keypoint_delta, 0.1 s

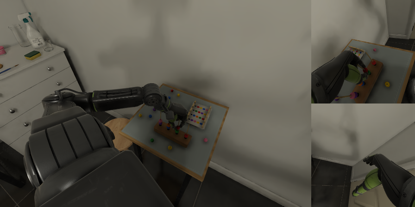R 512 241 -13, 0 100 0, 78 0 62, 96, tips 15 -12 123, 21 106 124, 4 106 125, -13 107 122, -28 104 102. L 99 548 393, 6 99 -14, -91 0 -41, 7, tips 15 -31 124, 16 -61 125, 7 -45 62, -10 -43 56, -22 -42 51. Base. Head 51 46. Camera 635, 0 72 70, 100 0 0

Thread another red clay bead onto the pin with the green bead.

R500500500500500500500500500 L500465501491499496509499504t500509500i500490500m500500502r500501502l500501502 B500500500 E499500
